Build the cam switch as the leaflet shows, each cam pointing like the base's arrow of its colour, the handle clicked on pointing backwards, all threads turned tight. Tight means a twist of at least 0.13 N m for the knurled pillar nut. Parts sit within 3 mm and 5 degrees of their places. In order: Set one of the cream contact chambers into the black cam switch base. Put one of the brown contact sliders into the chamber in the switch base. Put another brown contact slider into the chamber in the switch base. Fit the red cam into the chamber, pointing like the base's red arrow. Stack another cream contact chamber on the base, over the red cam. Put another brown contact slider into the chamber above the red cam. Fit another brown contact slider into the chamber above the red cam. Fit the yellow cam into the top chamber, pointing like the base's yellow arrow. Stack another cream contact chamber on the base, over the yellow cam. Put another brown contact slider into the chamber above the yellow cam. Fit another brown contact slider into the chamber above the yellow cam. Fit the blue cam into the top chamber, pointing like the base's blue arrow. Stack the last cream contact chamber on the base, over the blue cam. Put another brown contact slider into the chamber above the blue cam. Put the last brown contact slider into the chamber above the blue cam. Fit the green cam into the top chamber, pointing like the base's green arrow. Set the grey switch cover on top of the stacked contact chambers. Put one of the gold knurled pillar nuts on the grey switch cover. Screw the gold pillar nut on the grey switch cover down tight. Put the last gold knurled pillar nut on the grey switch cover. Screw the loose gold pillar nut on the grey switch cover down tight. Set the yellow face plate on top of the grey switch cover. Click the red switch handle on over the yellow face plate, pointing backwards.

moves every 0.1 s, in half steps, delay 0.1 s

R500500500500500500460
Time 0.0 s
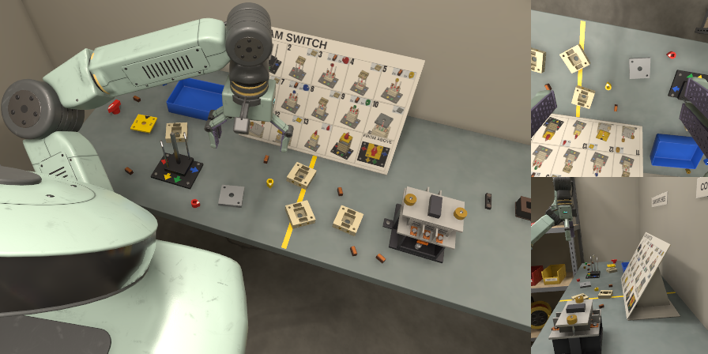C553 R501653382500600500401500516120e416624373

R508516500500498500460
R524540500500496500460
R541568501500490500500
R552588501500480500500e532536541
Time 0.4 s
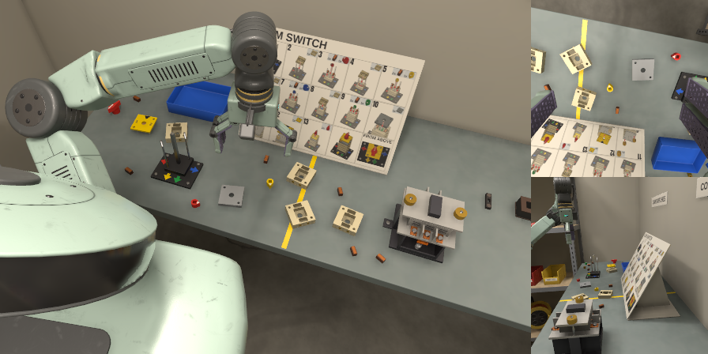C553 R504658382500600500401500514120e417624374

R558600499500472500460e539542546
R561604499501470499460e543550548
R562606500501468499500e549552545
R562604500500468497500e550544538
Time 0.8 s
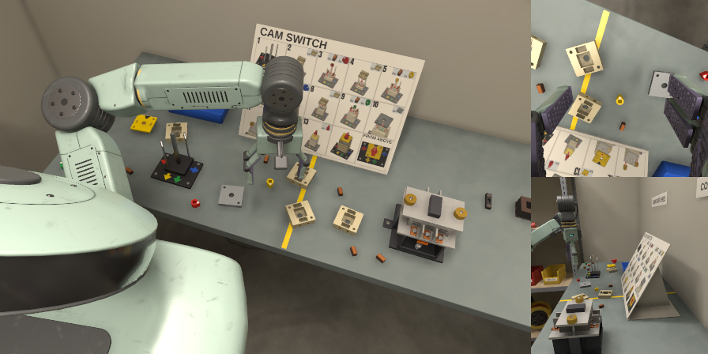C553 R516679382499600500400499494090e426632382

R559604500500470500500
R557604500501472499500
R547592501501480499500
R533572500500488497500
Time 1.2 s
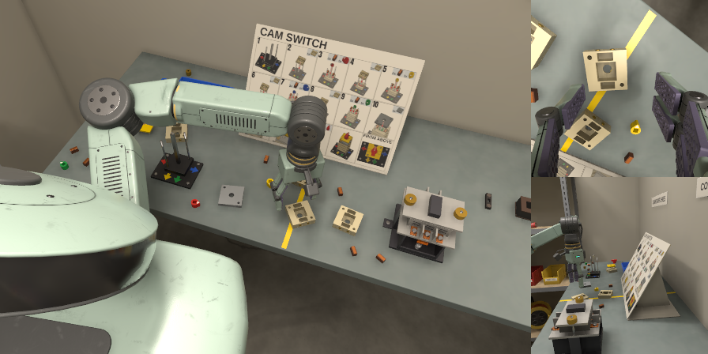C553 R528701382499600500403499474072e437639389

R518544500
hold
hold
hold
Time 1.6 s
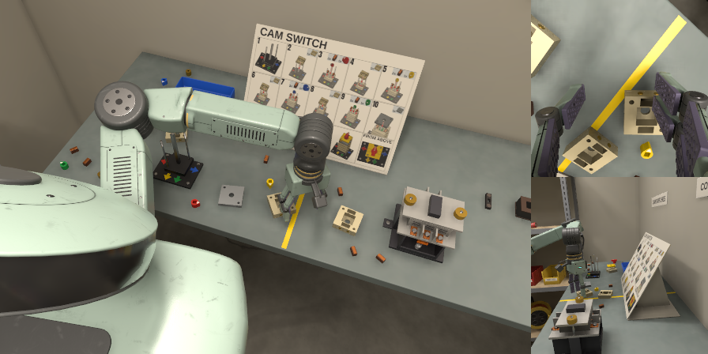C553 R531708382500600500404500471072e441643392

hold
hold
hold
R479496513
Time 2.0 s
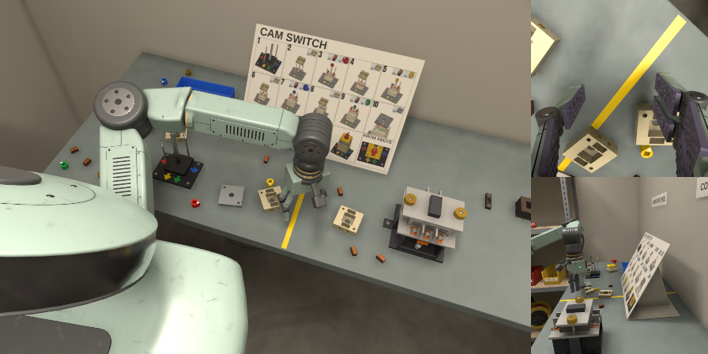C553 R531708382500600500404500471072e441643392

R458494528
R437492541500502500500
R430494545
R441502537
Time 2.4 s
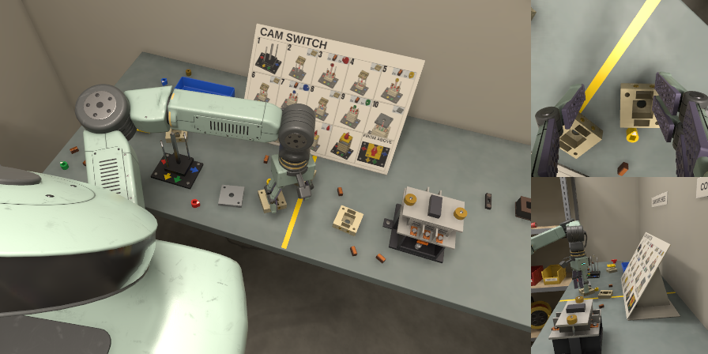C553 R522707388500600500404500472072e433644390

R456510526
R478510512
R493504504
hold
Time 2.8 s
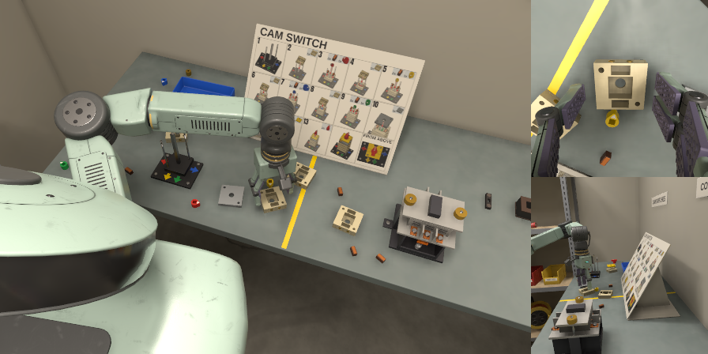C553 R514708392500600500404500472072e424646387

hold
R500508503
R500518503
R499520501500502500500
R500516500
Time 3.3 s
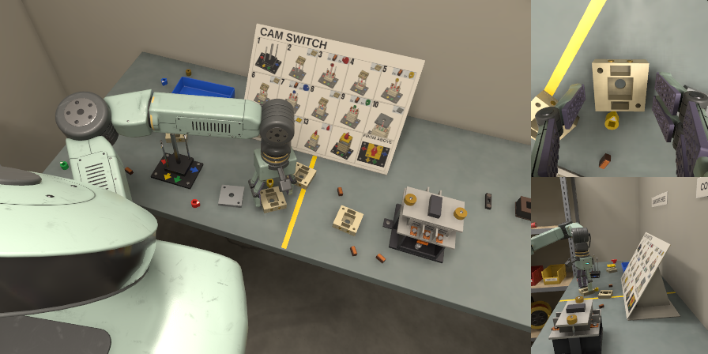C553 R514711393500600500404500472072e424646387

R500512500
R500508500500500500482
hold
hold
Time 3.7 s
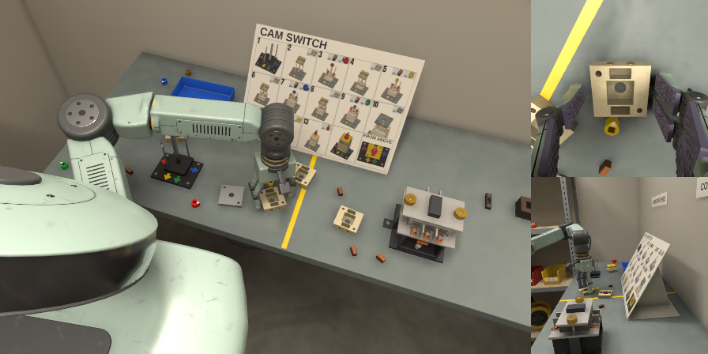C553 R514713393500600500404500473070e424648388

hold
hold
hold
R500494500
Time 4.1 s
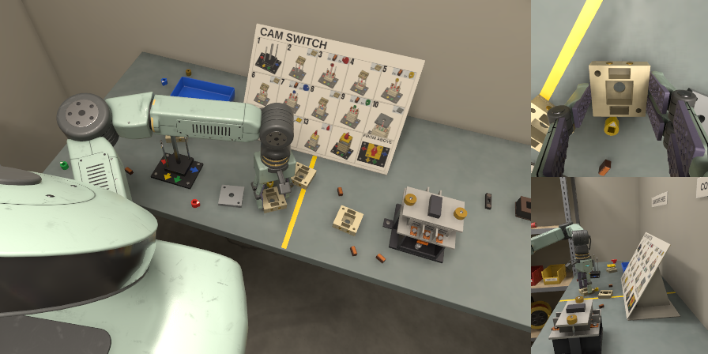C553 R514713393500600500404500473058e424648388

R497470500500498500500
R493442504501496501500
R475418511500486500500
R454406520500474500500
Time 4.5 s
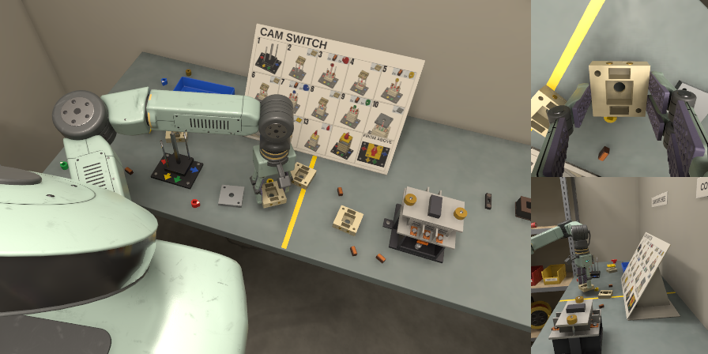C553 R513705393500600501404500471058e423645387

R429412529500462500500
R413428535499454501500
R403442542499450501500
R399450543500450500500
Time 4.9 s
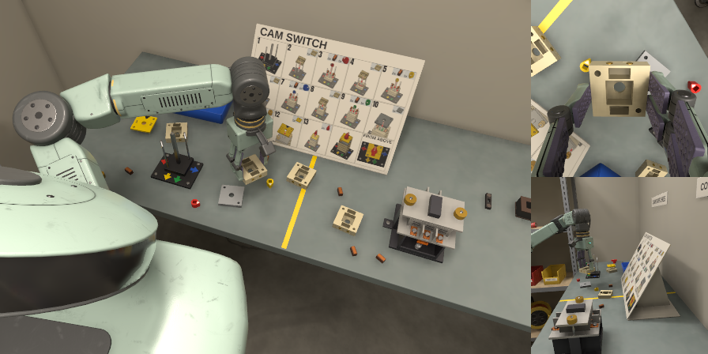C553 R498688399500600500416500445058e412637378

R397454544501450501500
R397452544501450501500
R397452544499448501500
R397454544499450501500
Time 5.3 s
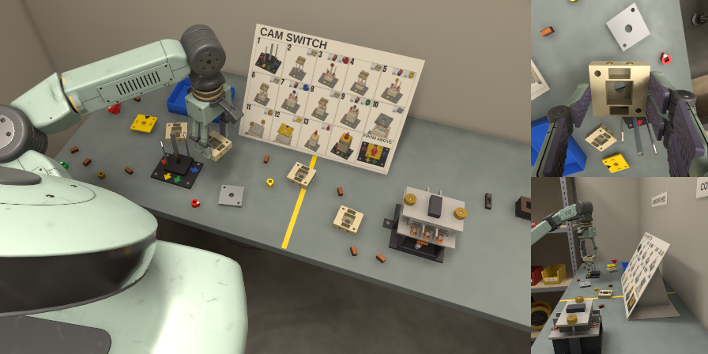C553 R477678409500600500441501419058e400633366

R397466544500458500500
R400482542501466501500e471492459
R429510529501480501500
R461530516501490501500
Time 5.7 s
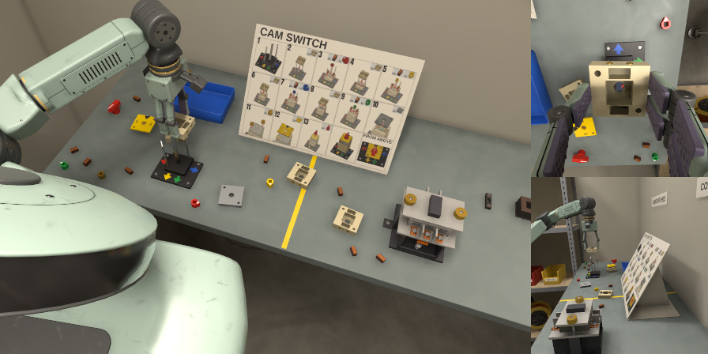C553 R456672417501600500466500406058e393632357

R487528506
R497514503
hold
hold
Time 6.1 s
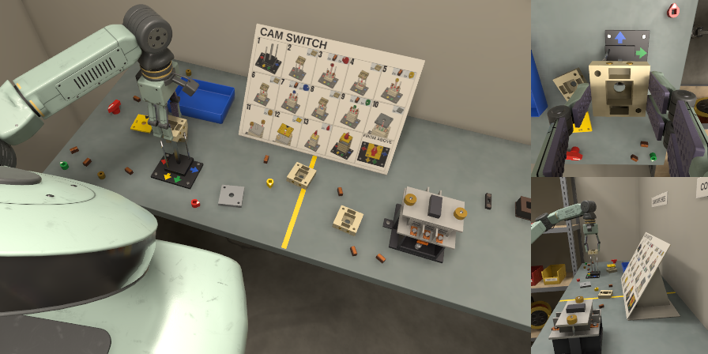C553 R453677419500600500469500405058e390633355

hold
R500508500
R499516499
R499522499
R500522500
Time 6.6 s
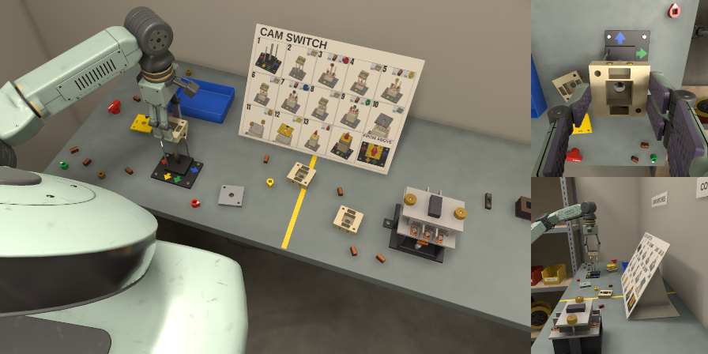C553 R453678418500600500468500405058e390634356

R499522501
R499524501
R500530500
R501540499
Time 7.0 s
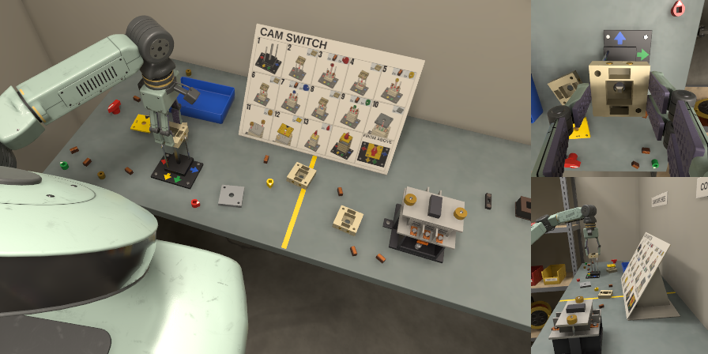C553 R453683419500600500468500405058e389636356

R500552500
R499562501
R500568500
R500568500
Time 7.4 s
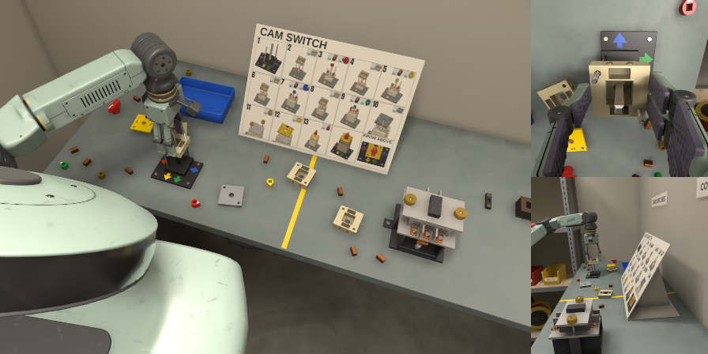C553 R453693419500600500468500405058e388641357

R500556500
R500544500
R500530500
R500518500
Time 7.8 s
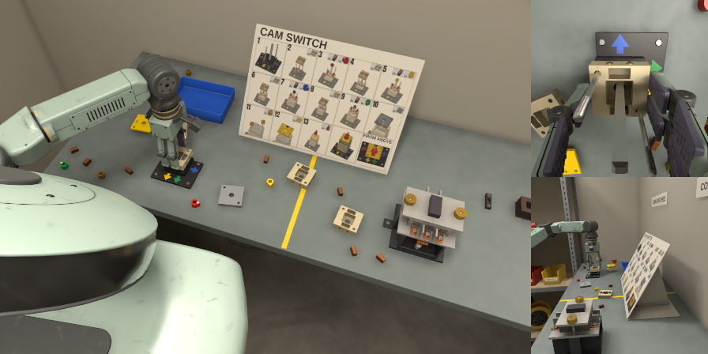C553 R453705419500600500468500405058e386646357

R500506500
hold
R500500500
hold
R500500500500500500510
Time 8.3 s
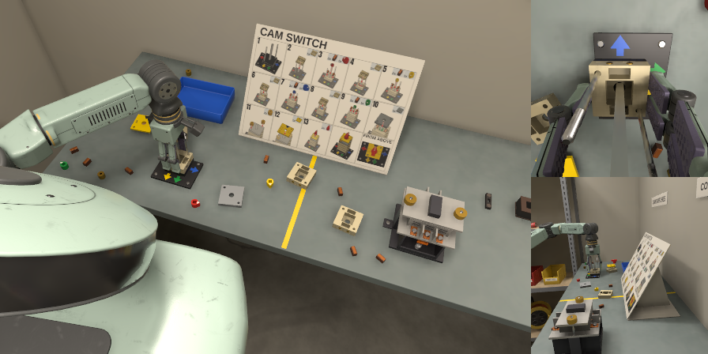C553 R453708419500600500468500405058e386647358

R500500500500500500508
hold
hold
R500494500
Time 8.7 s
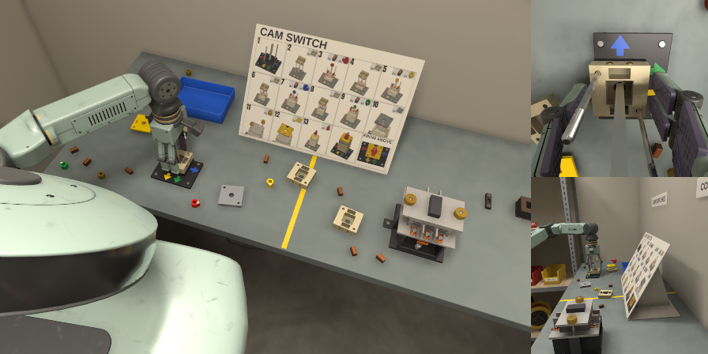C553 R453708419500600500468500405066e386647358

R500470500
R500440500
R500418500
R500410500
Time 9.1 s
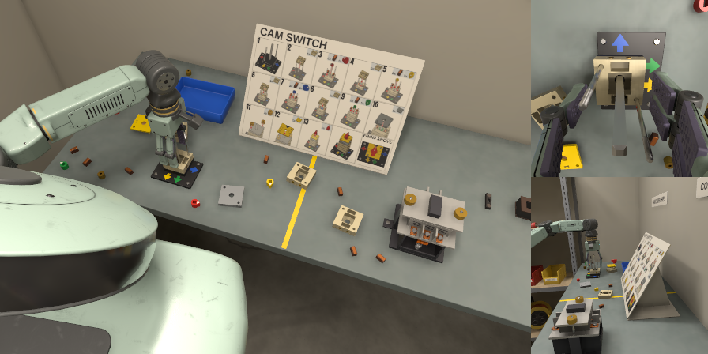C553 R453699419500600501468501405066e386645357

R500408500
R501406499499500501460
R514398498499504501460
R533398495500510500460
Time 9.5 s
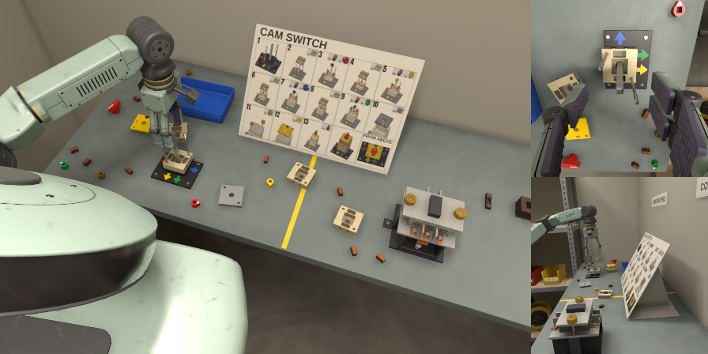C553 R453680418500600500468500405062e389636356

R570428491499518499461
R603468485499528499500
R623512484499536499500e559492557
R626536481499542499500
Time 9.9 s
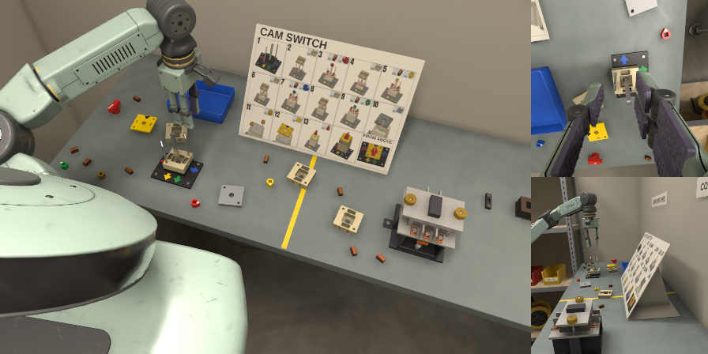C553 R469668416501600500454500411029e398629361

R623546481499542499500
R624548482499544499500
R623548484500542497500
R621546482500542497500
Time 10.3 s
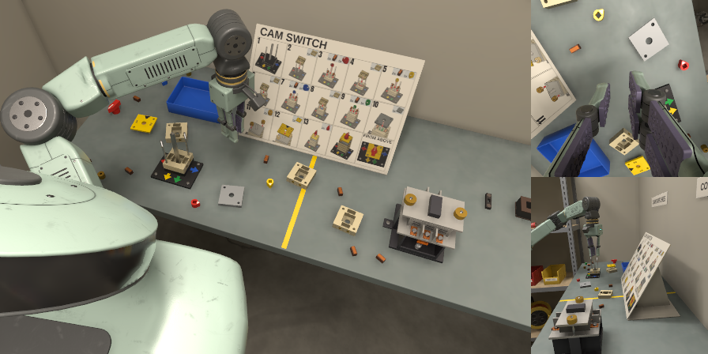C553 R494677412501600498430499429020e411631374

R623544481497542497500
R624546482497544497500
R623546484499544499500
R624546482500542497500
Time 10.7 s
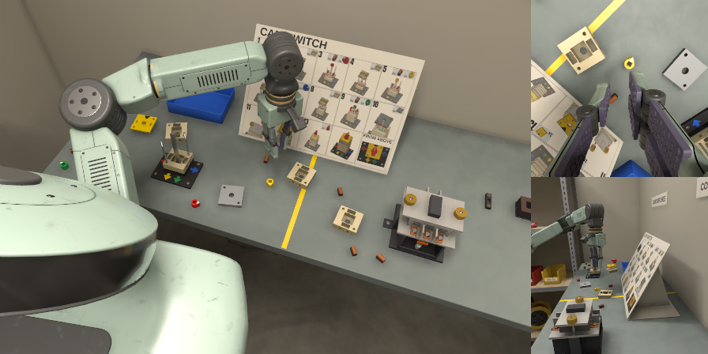C553 R520686409501600496411499453020e430637386

R623544481500540497500
R618548482499540499500
R613556485499534499500
R603568485500524497500
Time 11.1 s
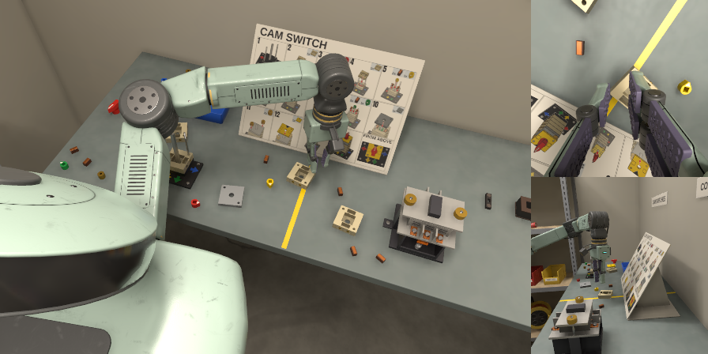C553 R544696405500600495402499481020e453643393

R571568492500512497500
R537560496501506499500
R513536502
R503516500
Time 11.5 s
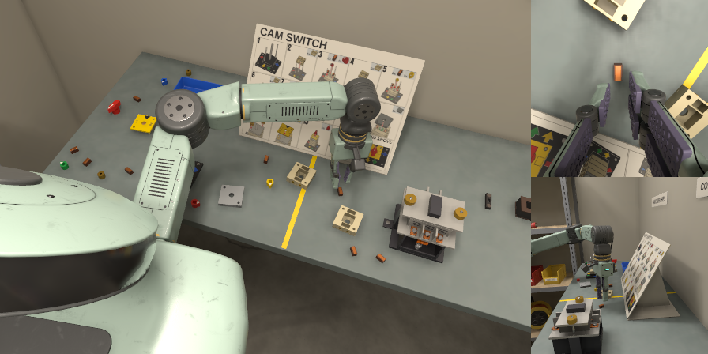C553 R557709403500600495401499490020e467650395

hold
hold
R500508503
R500516503
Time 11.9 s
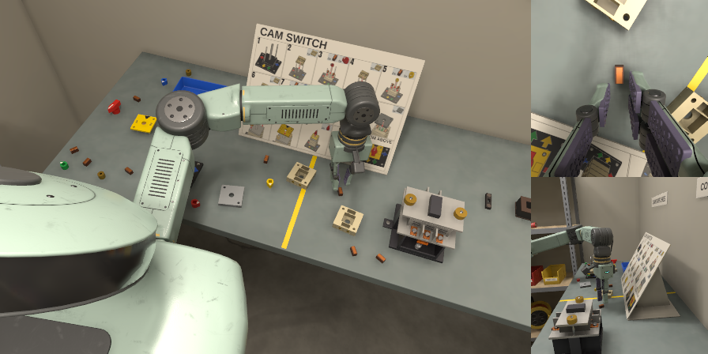C553 R557709403500600495401500490020e467651395

R499520501500498500500
R499518501
R499512501
R500506500
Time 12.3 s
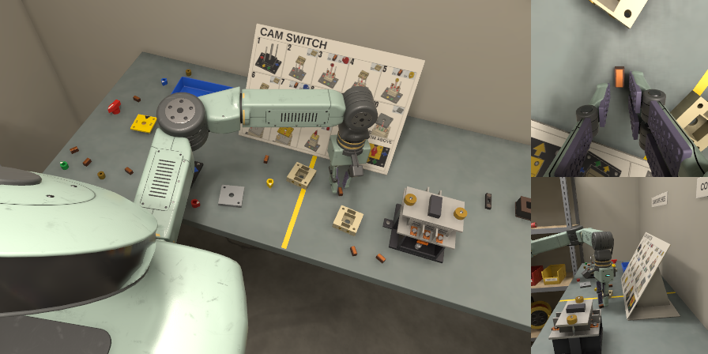C553 R557713403500600495401500489020e467653395

hold
R500500500500500500489
hold
hold
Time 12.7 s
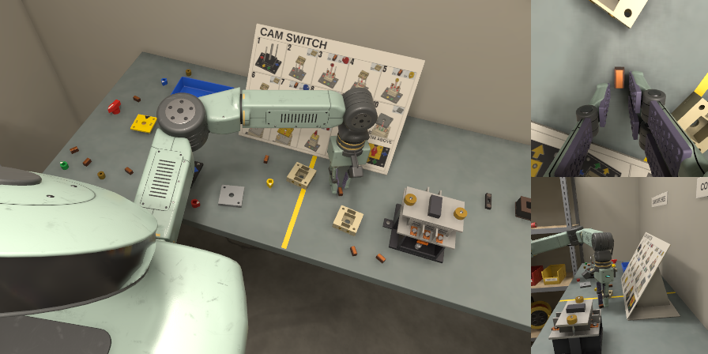C553 R557714403500600495401500489018e467653395

hold
hold
hold
R486474502
R470446506
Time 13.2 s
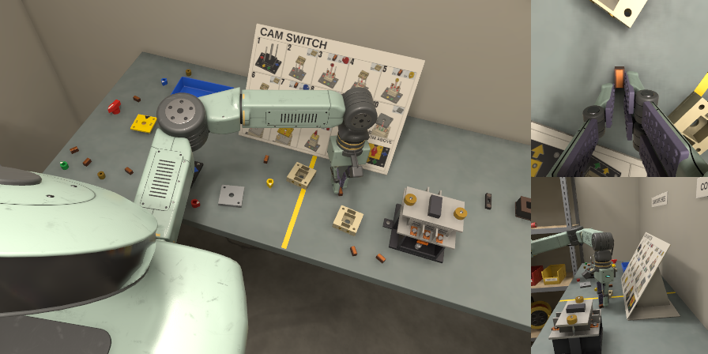C553 R557714403500600495401500489010e467653395

R434432514500504500500
R406436518499508499500
R384442524500510500500
R381448521499514501500
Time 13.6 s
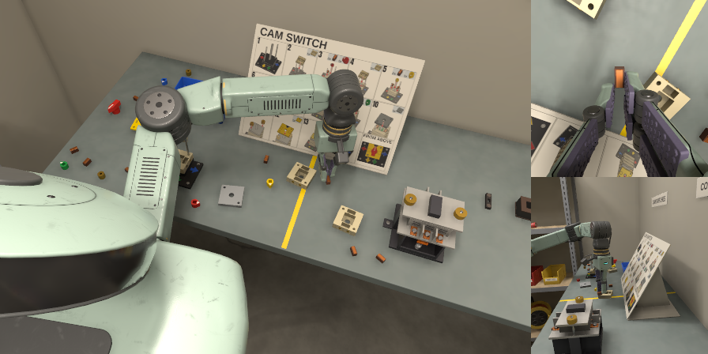C553 R545702406501600495400500491010e455648394

R380450522499516501500e398476476
R380450522499516501500
R378450523499516501500
R378450523499516501500
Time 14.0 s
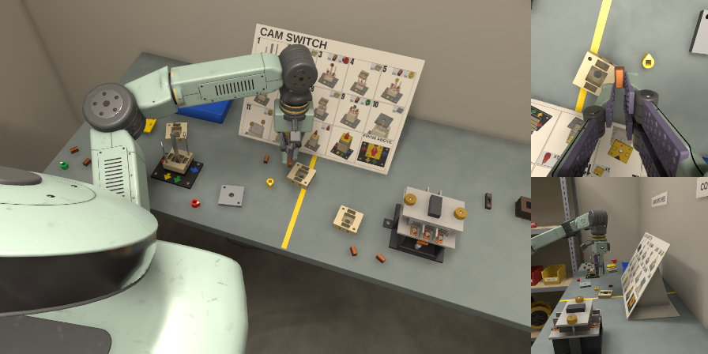C553 R521691410501600495400501501010e434643390

R381450524499516501500
R378448523500516503500
R380450525500516503500
R380452528500516500500e433478450
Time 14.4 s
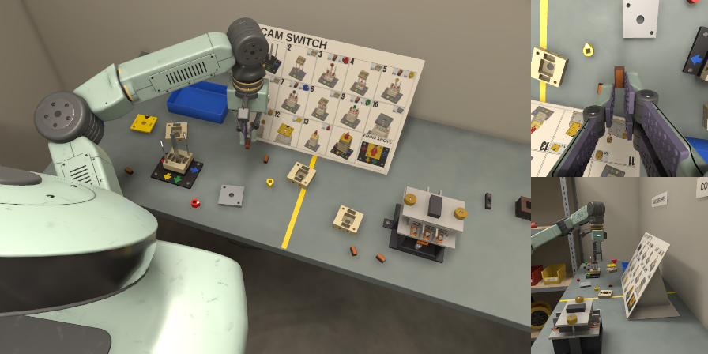C553 R496681415500600495401501512010e416642382

R375450529500518500500e436466442
R377450525499516501500e446474446
R377458525500516503500e453490454
R380476525500514503500
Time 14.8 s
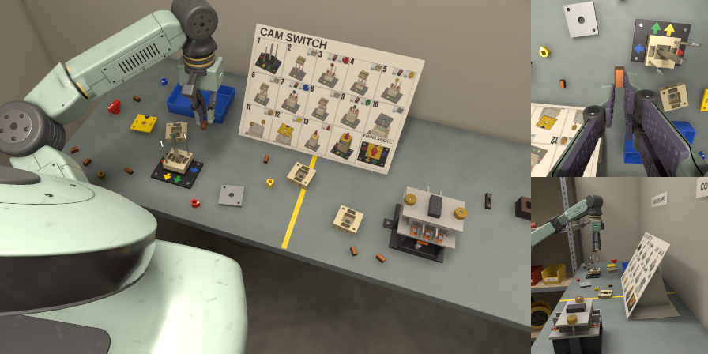C553 R471670420500600495403501524010e403637371

R400522523501510501500
R427570517500506500500e458522468
R461598511e467520476
R484598503
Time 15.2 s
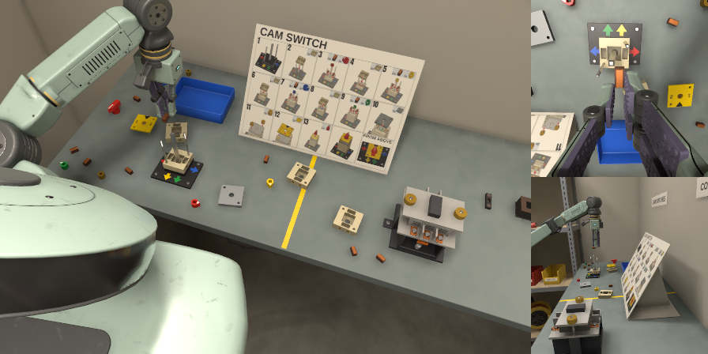C553 R451674425499600495405501531010e394641364

R501594499
R502594496
R503582494
R505564493
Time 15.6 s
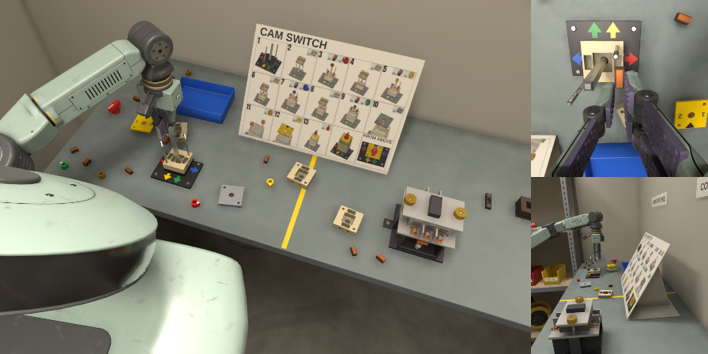C553 R449694425499600495405500532010e389648363

R503536494
R501514499
R500500500
hold
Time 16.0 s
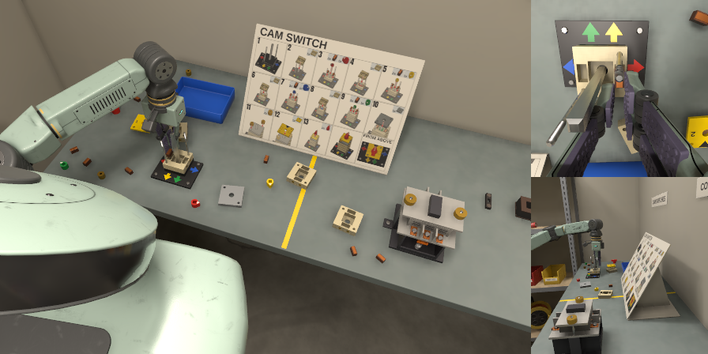C553 R449703424499600495405500532010e388652362

R500500500
R500504500
R500508500
R500512500
R500512500
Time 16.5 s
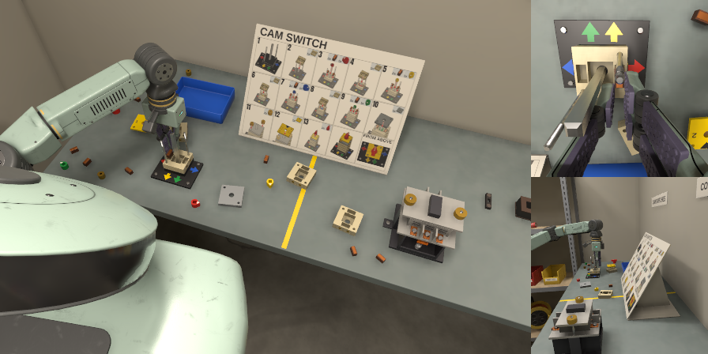C553 R449704424499600495405500532010e388653362

R500512500
R500510500
hold
hold
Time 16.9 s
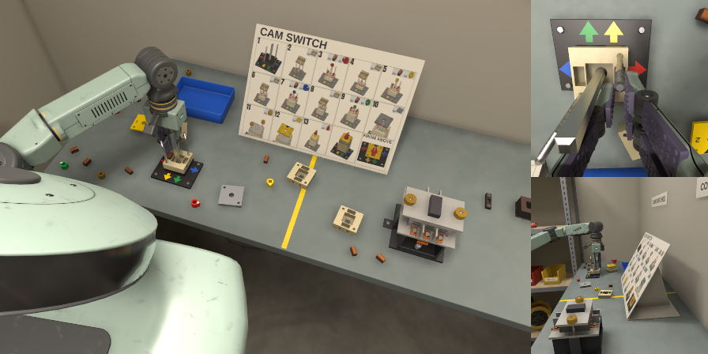C553 R449706424499600495405500532010e388654362

hold
R500500500500502500505
hold
hold
hold
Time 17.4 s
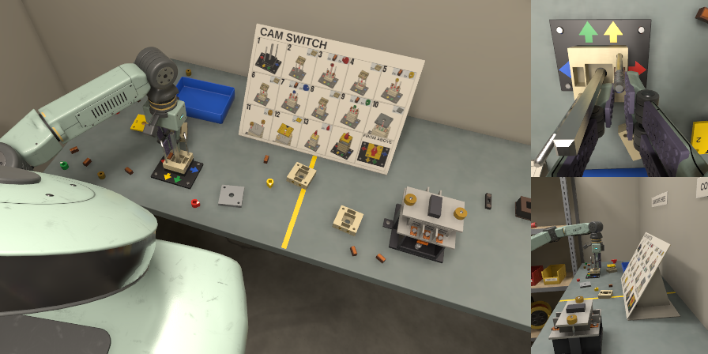C553 R449706424499600495405500532013e387654362

R499494501
R497468506
R495440510
R497420506
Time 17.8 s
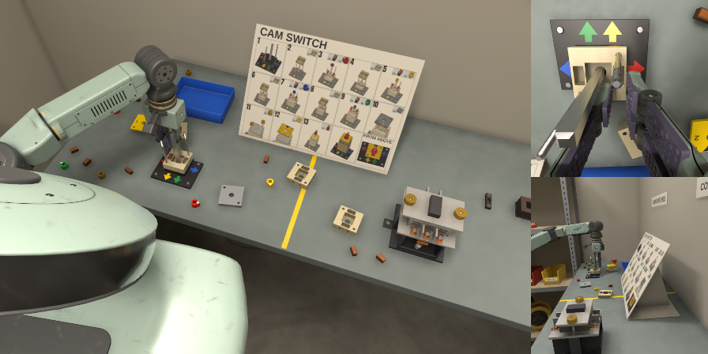C553 R449704424499600495405500532015e388653362

R500410503
R500408500
R509412495499498501505
R535422479
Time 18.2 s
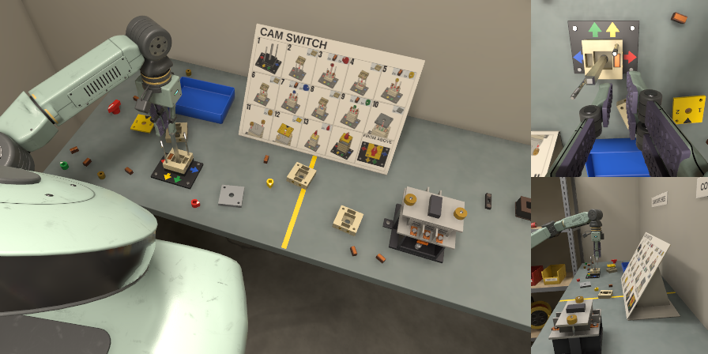C553 R449686425499600495405500533015e390645363

R567442461500496500500e527456506
R595476447500492500500e528466510
R605508440500488500500e529478517
R612528436500486500500e533486524
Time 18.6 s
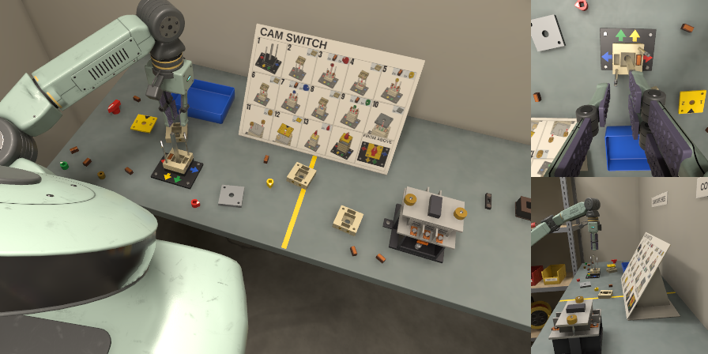C553 R460674418498600495404500529020e396636364

R611532435500484500500e538484527
R612536434499484499500e545484532
R609534436499482499500e550504544
R611534435499482499500e560516554
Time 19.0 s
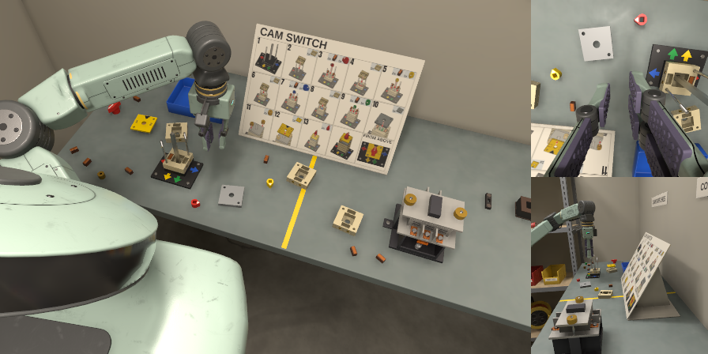C553 R483680405498600495402499519020e404633369

R609534439499484499500e565518554
R611534438500484497500e576524558
R609534439500482497500e584518551
R608534440499482499500e592518549
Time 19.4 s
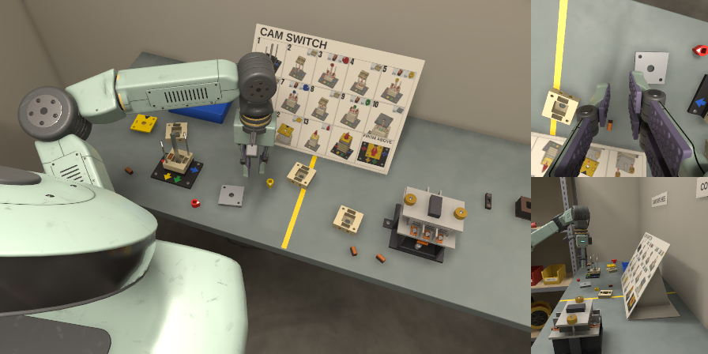C553 R506687392499600495400499507020e418636380

R609532439499482499500e601522546
R609532439499484499500e604516538
R609534439501484499500e609504525
R608532440501484499500e611500516
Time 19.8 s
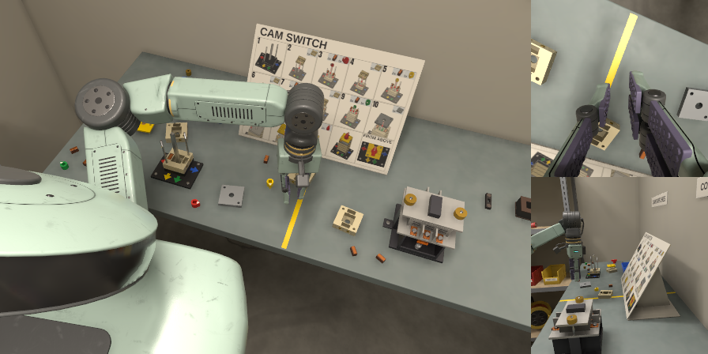C553 R528694380500600494400499495020e438639390

R609532439500484497500e618528517
R606538442500488497500e617538513
R598546447500490497500
R570548461
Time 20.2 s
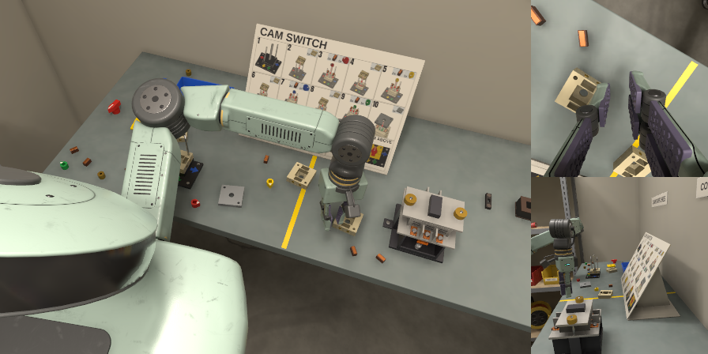C553 R550701367500600495401499484020e462643393

R539544478
R516528494
hold
R501500501500500500500
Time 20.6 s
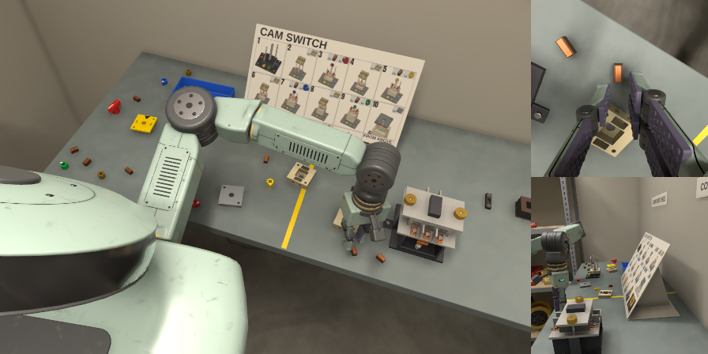C553 R560709361501600495402500482020e474647393

hold
hold
R499510501
R499518499
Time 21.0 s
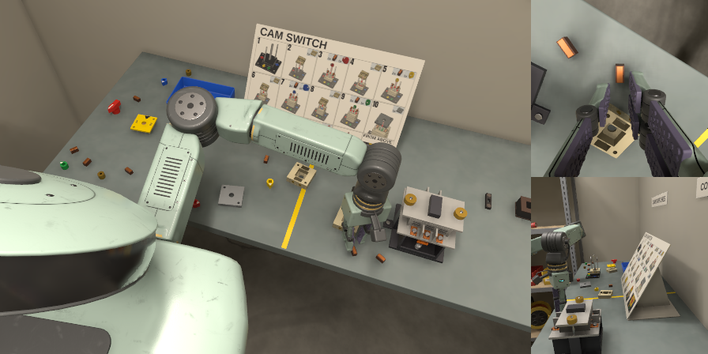C553 R560709362501600495402500482020e474647393

R499522499
R500518500
R500512500
R500508500
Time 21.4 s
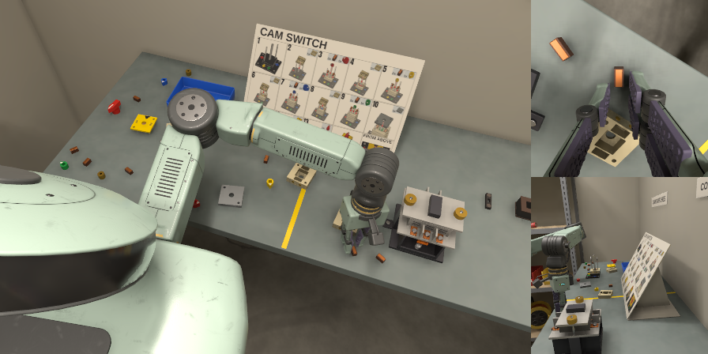C553 R560713361501600495402500482020e474648393

hold
hold
R500500500500500500489
hold
